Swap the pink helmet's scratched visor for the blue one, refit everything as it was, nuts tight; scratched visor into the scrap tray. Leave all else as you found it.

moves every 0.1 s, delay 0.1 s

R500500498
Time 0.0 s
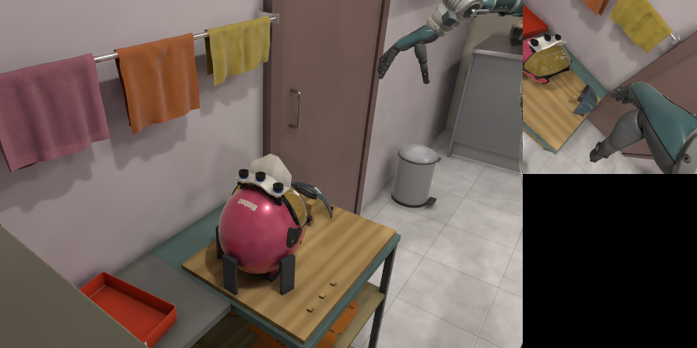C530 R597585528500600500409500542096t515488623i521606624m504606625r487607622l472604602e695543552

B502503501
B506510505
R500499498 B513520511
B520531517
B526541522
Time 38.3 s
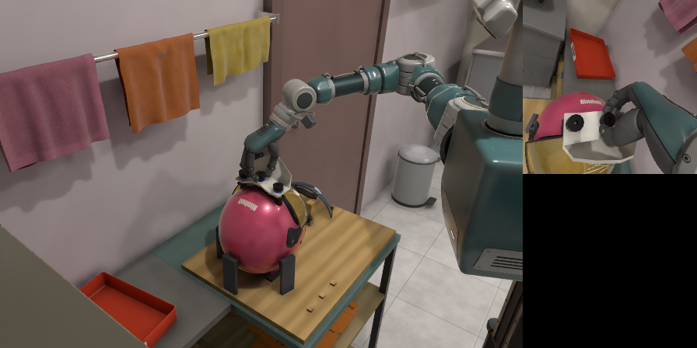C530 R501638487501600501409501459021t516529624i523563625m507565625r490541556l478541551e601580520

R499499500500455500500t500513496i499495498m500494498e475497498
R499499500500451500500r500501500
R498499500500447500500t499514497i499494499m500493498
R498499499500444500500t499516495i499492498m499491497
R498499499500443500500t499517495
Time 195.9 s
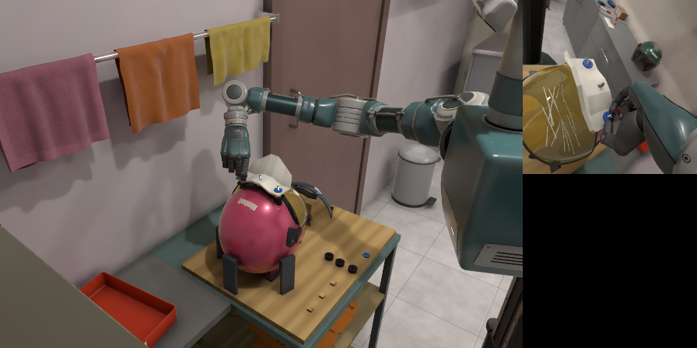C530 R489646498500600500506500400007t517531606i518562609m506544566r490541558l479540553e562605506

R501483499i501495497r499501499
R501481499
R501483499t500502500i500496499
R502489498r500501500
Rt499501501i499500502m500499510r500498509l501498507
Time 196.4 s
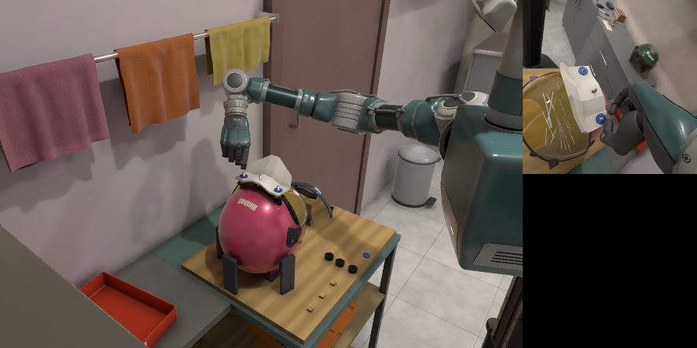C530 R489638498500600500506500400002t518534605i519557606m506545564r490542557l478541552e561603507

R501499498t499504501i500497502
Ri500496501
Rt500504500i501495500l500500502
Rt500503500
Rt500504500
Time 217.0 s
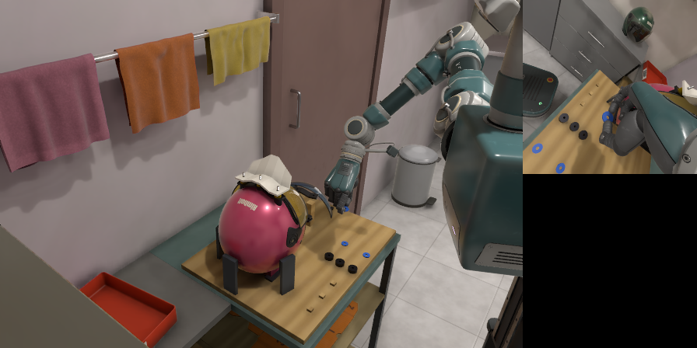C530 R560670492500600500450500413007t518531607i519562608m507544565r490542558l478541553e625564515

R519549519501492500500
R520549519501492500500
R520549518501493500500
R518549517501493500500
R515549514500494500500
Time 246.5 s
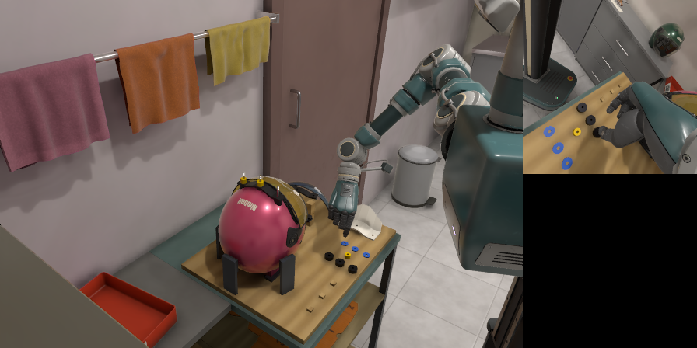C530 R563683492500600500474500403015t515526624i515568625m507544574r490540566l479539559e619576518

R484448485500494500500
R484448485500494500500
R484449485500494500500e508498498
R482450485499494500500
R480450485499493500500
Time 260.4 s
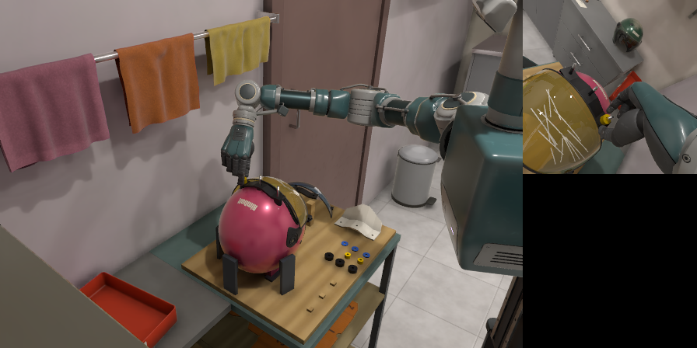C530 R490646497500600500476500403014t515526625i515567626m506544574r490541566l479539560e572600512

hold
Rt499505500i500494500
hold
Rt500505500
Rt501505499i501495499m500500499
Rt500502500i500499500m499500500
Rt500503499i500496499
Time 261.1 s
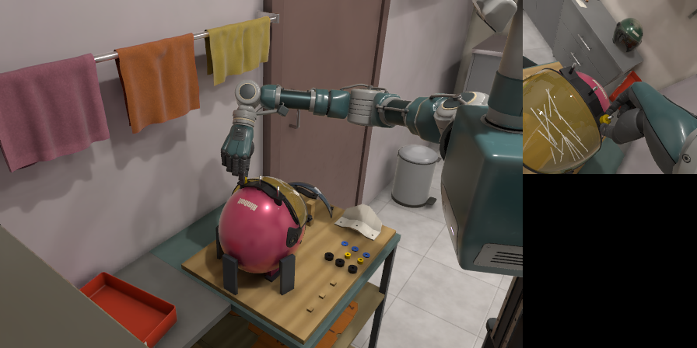C530 R490646497500600500476500403006t515532625i515561626m506544574r490541566l479539560e572600512

Rt500507498i501492498m500500497r500500497l500500498
Rt501505498i501494498
Rt501504499i501495499m501500497r500500497l501500497
R501497498t500502499i500497499m500500497r500501497l500501498
R501491499t500503499m500500498r500500498e499494501
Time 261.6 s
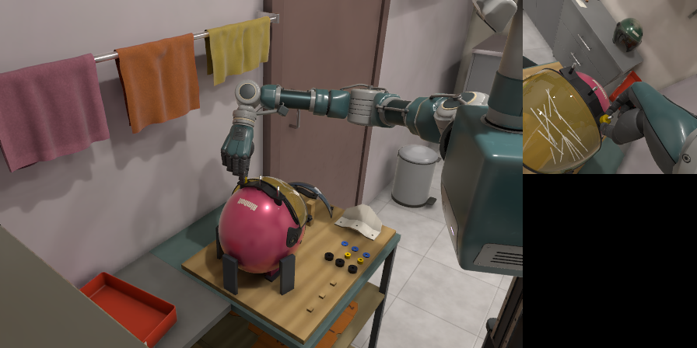C530 R490646497500600500476500403005t515532624i516560625m506544571r490541563l479539557e572600512

R501484499
R502480499t501505499i501496499
R502480498t501507499i501493498m500500499r500501499l500500499
R501482498t501508499i502492498m500500497r500501498l500501498
R501486498t501507499i501492498r500501497
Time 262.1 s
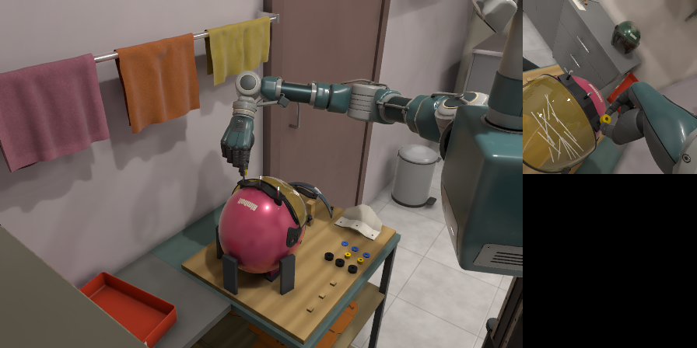C530 R490639497500600500476500403005t515533624i516560625m506544569r490541561l478540556e572597513

Rt500505499i500494499l501501498
Rt500504499i500496499l501500499
Rt500503499i500497499m500500501r500500501l501499501
Rt501502499m500500502r500499502l500499502
R501496499t501502499i501498499m500500503r500499503l500499502
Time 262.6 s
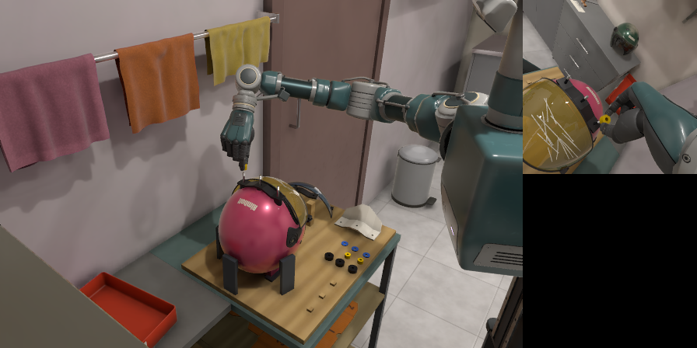C530 R490635497500600500476500403005t515532625i515560626m507544566r490542559l479541553e572596513

R502489498i500498499m500500503r500499503l500500502
R510485492t500502500m500500503l500500502
R524487482t500503500r500500502
R538492473500501500500t501505499i501495499r499500500
R545495468t500504499i500496499m500500499l501500499
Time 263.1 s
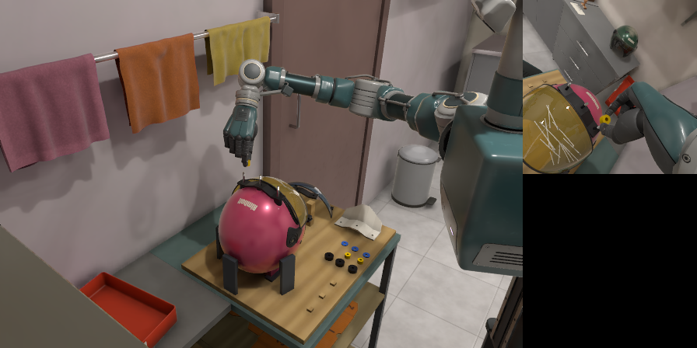C530 R494631494500600500476500403006t515532625i515561625m507544571r490540563l478540557e576595515

R547497467t500503499
R546498466499501500500t500502499i500497499
R547501471499502500500i500498499l500500501
R551506479i500498500m500500501r500500501
R553512491499502500500t500504499
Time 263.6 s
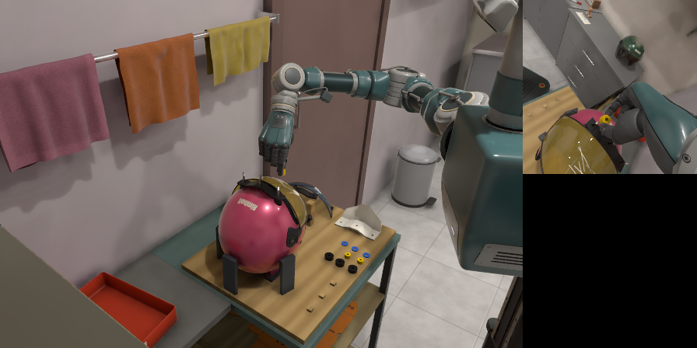C530 R517629479499600500474500404006t515531624i516560625m507544570r490540562l479540556e598588519

R552517501t501507498i501493498m500500499r500501499l501500499
R548524509500502499500t500505499i501494498m500500498r500501498l501500498
R542531513500502499500i501495499m500500498e536471490
R535538515t500503499i500497499
R528543516500501500500
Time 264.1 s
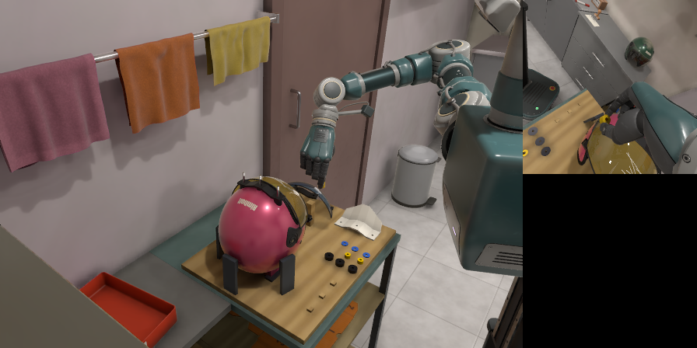C530 R542640480500600500471500404005t515532624i516560625m507544569r490541561l479540555e622571516

R522547518500501500500t500502500i500498499m500500501r500500501l500500501
R516549519
R512550519t501505499i501496499
R511550518501501500500t501504499i500497499
R510550518t501503499
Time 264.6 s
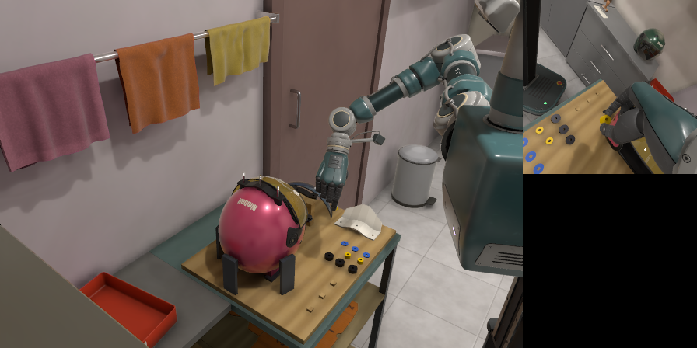C530 R553664489500600499470499405006t515532625i516560625m507544570r490541562l478540556e623570516

R511550518i500498500
R511550518m499499501r500500501
R511550518500501500500t500504499i500496499
R510550517t500503500
R509550515t500502500i500497499
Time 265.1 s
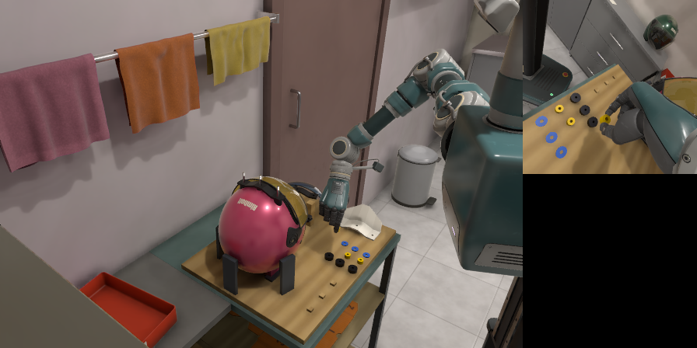C530 R558690499500600499468499405005t515532624i515561626m506543571r490541563l479540556e615581518

R506545510l500500501
R503535504
R501523500t500502499i500498499m500500501
R501514499i500499500r500500501
R500507499l501499501
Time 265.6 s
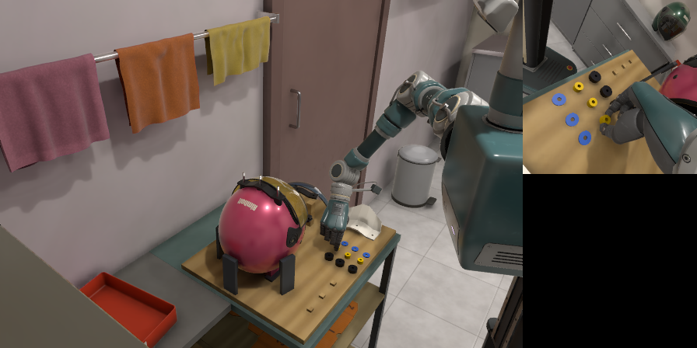C530 R561711504500600499468499405005t515531625i516560625m506543571r490541563l478540557e608594518

R501503498i500498500
Rm500500501
hold
Rt500502500r500500501
R501501499t500501500i500499500
Rt500500499i500500499m500500499r500500499
Rt500499500i500501500r500500499
Rt500498500i500502500
Rt500497500i500503500
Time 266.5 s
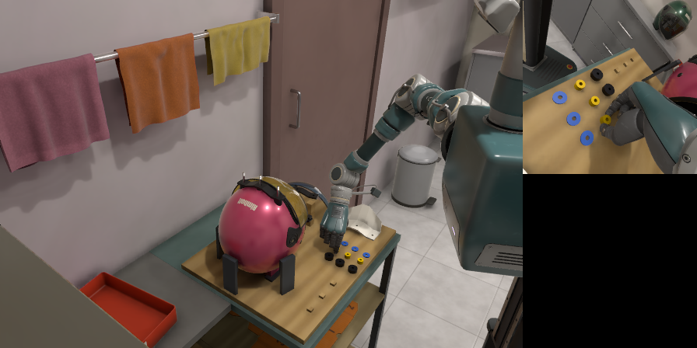C530 R561712504500600500468499405007t515530624i516560625m506543572r490541564l479539558e607596518

Rt500496500i499504500
Rt500493500i499508500m500500501r500500501l500500501
Rt500492501i499509501m500500502
Ri499509501r500500502
Rt500494501i499507501
Rt500494501i499506501m500500501
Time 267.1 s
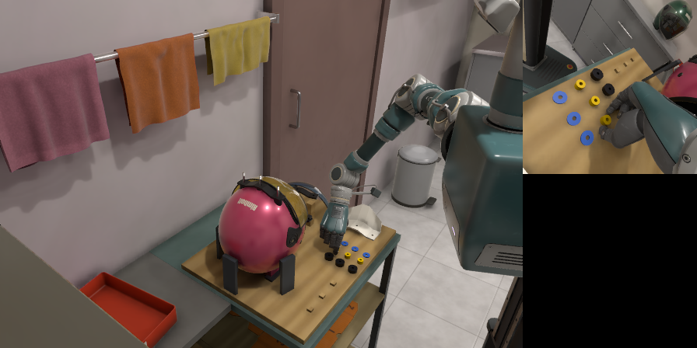C530 R561712504500600500468500405014t515526624i515567625m506543574r490541566l479539559e607595518

hold
R501498499t500501500i500499500
R501494499t501507499i501494499m500500498r500500498l500500499
R500486499t501510498i501491498m500500497r500500497l501500497
R500477498t501508498i501493498m500500497r500500497
R501476499t499496501i499504501m500500502r500500502l500500502
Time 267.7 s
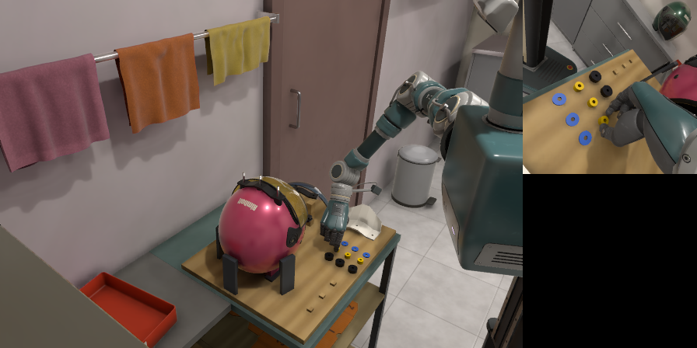C530 R561709504500600500468500405006t516532623i516562624m506543572r490541564l479539557e608594518

R501481499m500500502r500500502l500500502
R500489499m500500502r500500502
R500495499r500500501l500500501
Rm500500501
hold
hold
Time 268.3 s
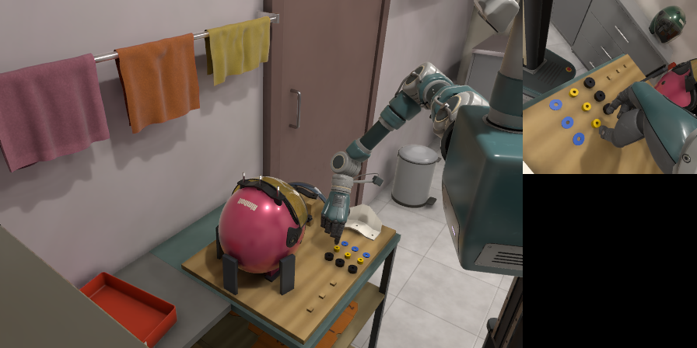C530 R561702504500600500468500405014t515526624i515567625m506543574r490540566l478539560e611588519

Rt500498501i500504500m500501501
Rt500485502i500516500m499502508r499501504l501500501
Rt499465499i501541494m497526534r498507526l501500514
Rt499450488i501548487m496564538r496543547l497521540
Rt500456483i505542483m498579521r499580535l492563538
Rt501473484i505523487m500556500r499579509l489583507
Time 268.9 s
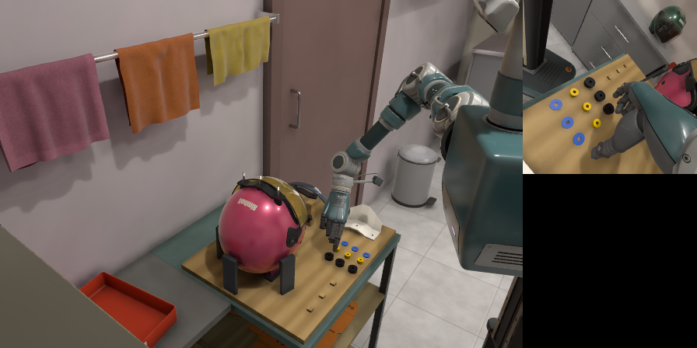C530 R561702504500600500468500405096t514483620i516613617m503587616r490564608l477547592e611588519

Rl495559486
Ri502504497m501510495l500522485
Rt500498498r500505496l501506493
Rt500499498l500504495
Rl499503496
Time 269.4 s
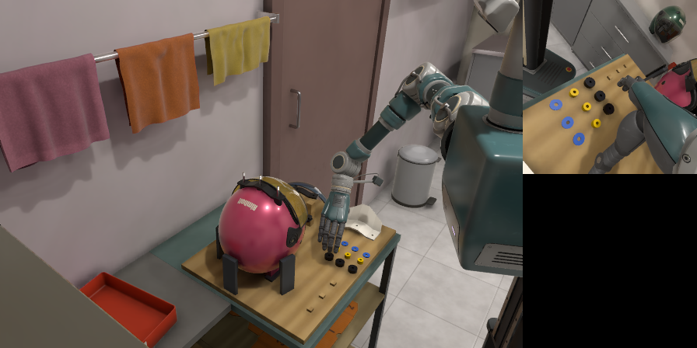C530 R561702504500600500468500405096t515464607i521630607m504630608r488630605l471621589e611588519

Rl499503496e495498502
Rl499503496
R499498499l499503497
Rl499503497
R501499499l499503497e497499501
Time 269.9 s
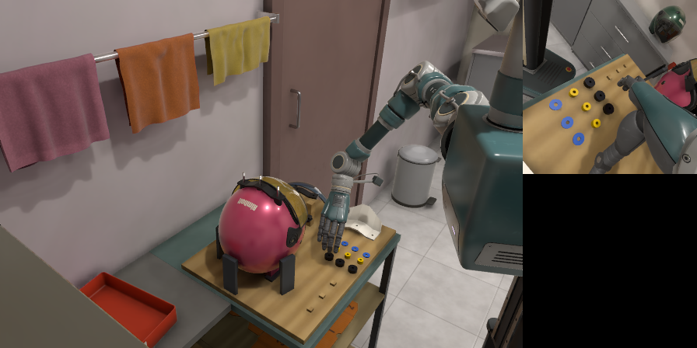C530 R561702504500600500468500405096t515464606i521630607m504630608r488631604l470623586e610587519

hold
Re496499501
Re496499501
R500497499t500503504i500496504m500496504r500496504l501497504
R501490499501500500500t500504505i500495505m500495505r500495505l501496505
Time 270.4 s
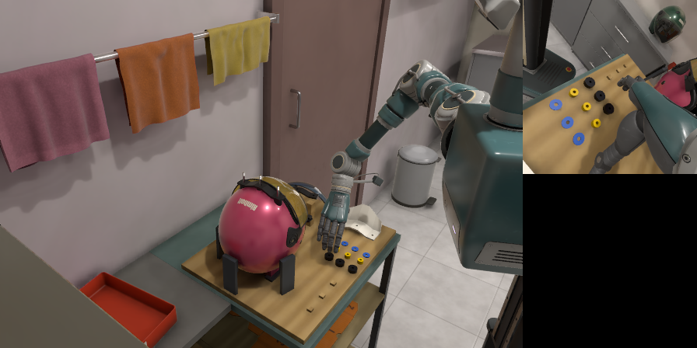C530 R561702504500600500468499405096t515464606i521630607m504630608r488630604l469625583e609586519

R500480500501502500500i500494505m500495504l501497504
R498466502500507500500t500503503i500495504m500495504r499496503l501497504e527488497
R495458506500514500500t500503502i500497502m500497502
R491460511500522500500t500501500i500498501m500499500
R488466514499529500500t500503501i500497501m500499500r500499501
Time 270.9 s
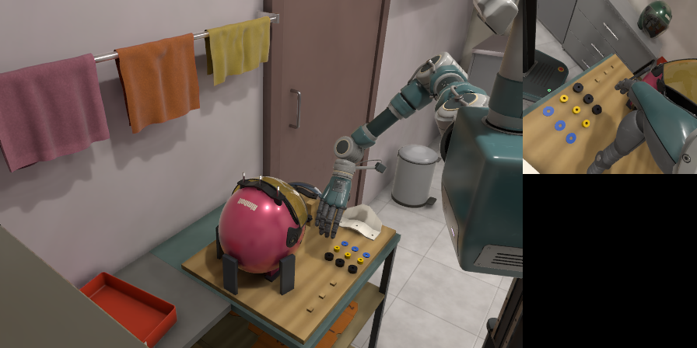C530 R559688506500600501455500411096t515470612i521622614m504623614r487624610l471620590e619581518

R486472515499532500500t500501501i500501500
R486474515499532500500t500501500i500499500
R486476514499532500500t500503502i500498501m500499501
R485477513499533500500t500504503i500497502m500499501e523502492
R484477512498533500500i500498501
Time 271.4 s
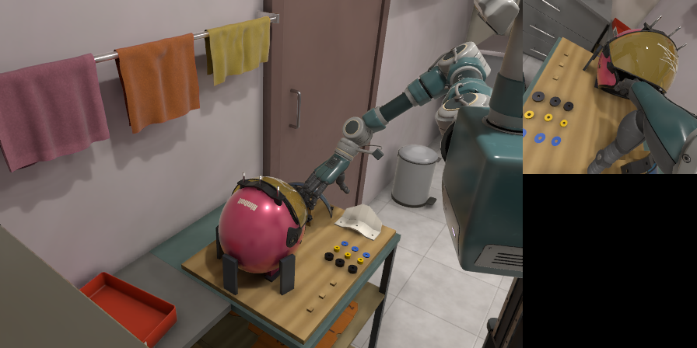C530 R552674514500600499414500448096t515472614i521620615m504622615r487623611l471619590e630574514

R483477511497533500500t500495497i500503498m500502499
R485480510496532499500t500496498m500501500
R485482508497530499500m500501500
R485484506497526500500i500501500
R487486504496523500500
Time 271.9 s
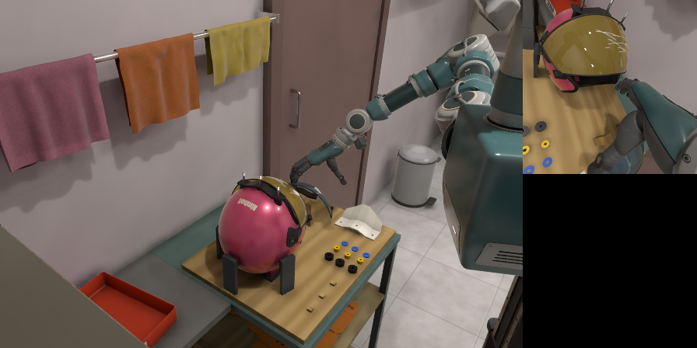C530 R544664521500600495400500501096t515471614i521622613m504623615r487623611l471619590e634569512

R488487504496522500500e495495501
R487487503496524500500e502507500
R485485504496526500500e506516500
R484485504495528500500e501517502
R483484505495530500500
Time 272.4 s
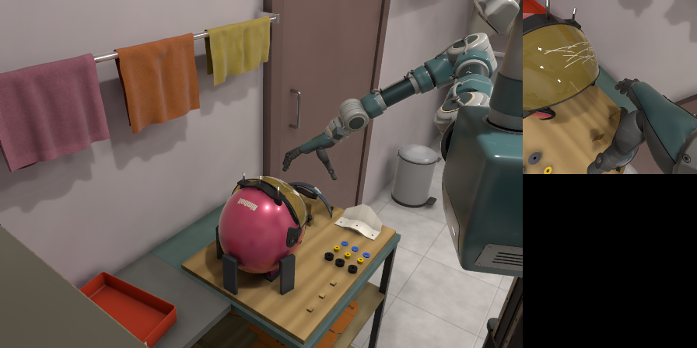C530 R537657523496599489409501542096t515471614i521622614m504623615r487623611l471619590e633568513

R483485503494532499500
R483486501493532498500
R483487498493532498500
R484488496492532497500
R484489494492531496500
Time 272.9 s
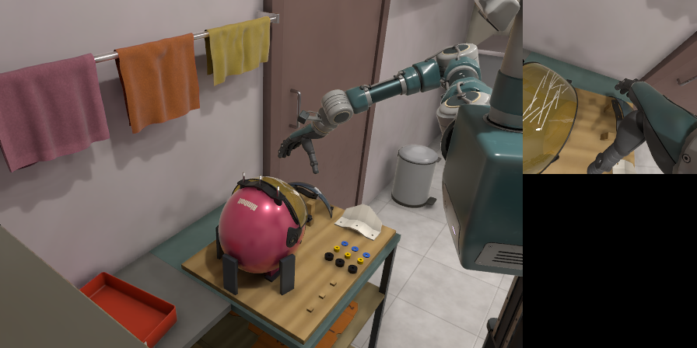C530 R528650524490598482445510583096t515471614i521622614m504623615r487623611l471619590e627574515

R485490492491531496500
R485491490491531496500
R486492488490531496500
R486494486490530495500
R487495485489530495500
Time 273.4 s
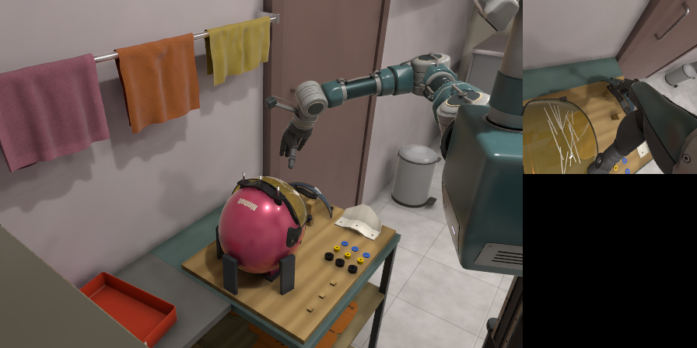C530 R520646520484595473498527596096t515471614i521622614m504623615r487623611l471619590e611580519

R487495483489529495500
R487495482488529495500
R487496482488529495500
R487496482488530495500e473504498
R489496484490526495500
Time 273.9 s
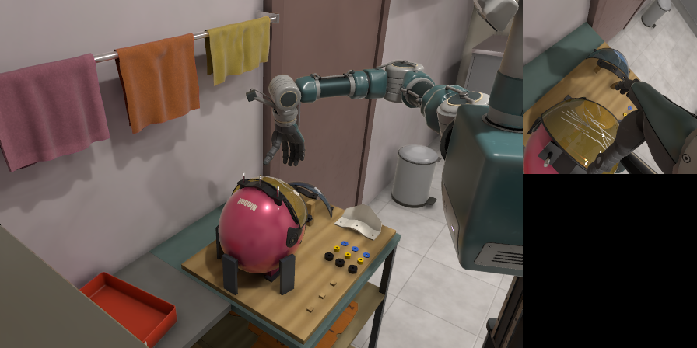C530 R512644512476590465548543576096t515471614i521622614m504623615r487623611l471619590e595586519

R492496487492521496500
R496498491495513498500
hold
R501500498499501500500
hold
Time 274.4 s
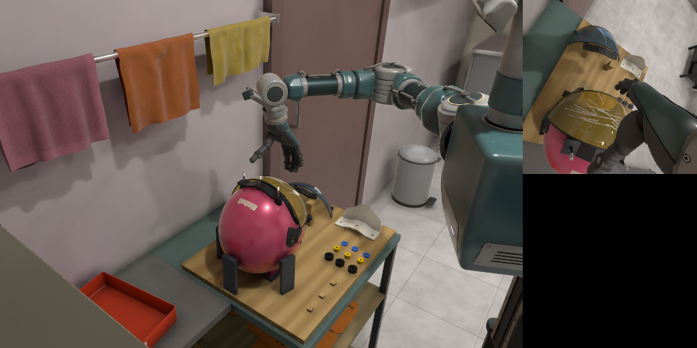C530 R508643507470588463568547556096t515471614i521622614m504623615r487623611l471619590e587586518

hold
R500503499
R499509499
R497518498500499499500
R495526497
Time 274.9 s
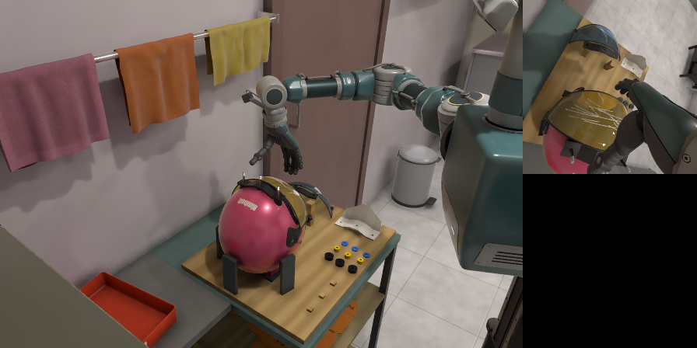C530 R508645507470588462568547556096t515471614i521622614m504623615r487623611l471619590e587587518

R496526497
R498520497
R500511497
hold
hold
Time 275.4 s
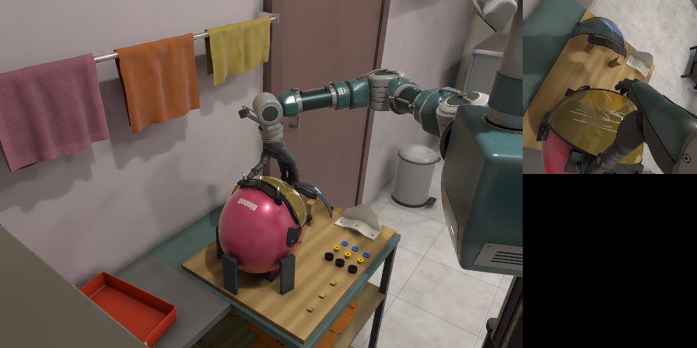C530 R506656506471588462568547557096t515471614i521622614m504623615r487623611l471619590e584590518

Rt500501500i500499501m500499501
Rt500506503i500493505m500493505r500494505l501495505
Rt500512507i500488508m500488508r500488508l501490509
Ri500488507m500488507r500488508l501489509
Rt500504503i500493504m500494503r500499500l500495504
Rt500498498i500498501m500501499r500496501l500495503
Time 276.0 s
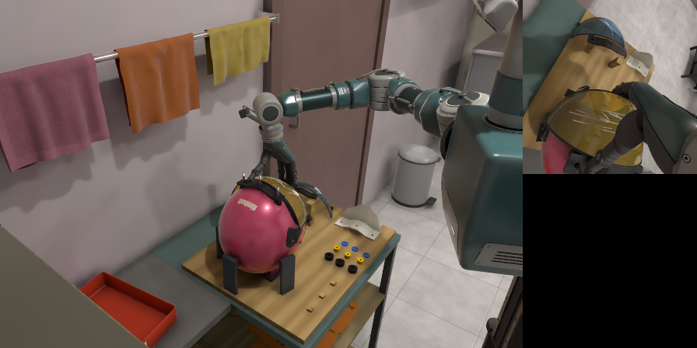C530 R507655507471588462568547557096t515476617i521613621m504612623r487617617l472609599e584590518

Rt500504500i500497501m500501499
Rt500509503i500494502m500499500r501498501
Rt500511504m500497501
Rt500512505i499490504m500493503r500497501l500498501
Rt500511504r500495502l500498502
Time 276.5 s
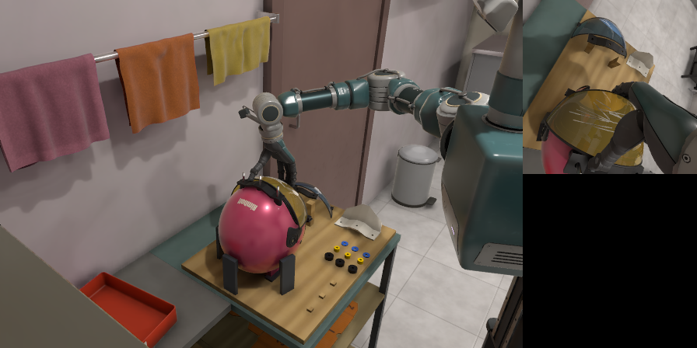C530 R506655506471588462568547557096t515478618i522613620m504613622r488618616l472605601e584590518

Ri499489504m500493502
Rr500496501
hold
R500497498
R500492498
R501487499
